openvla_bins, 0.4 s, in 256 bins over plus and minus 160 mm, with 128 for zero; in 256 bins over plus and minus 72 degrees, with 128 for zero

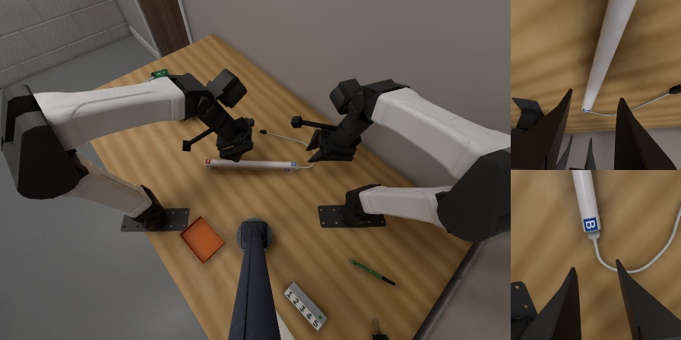R 166 -48 623, -20 44 88, 1 -89 45, 40. L -58 -52 618, 49 42 77, 3 -89 46, 46. Camera 625, 0 -46 -89

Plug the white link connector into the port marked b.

done
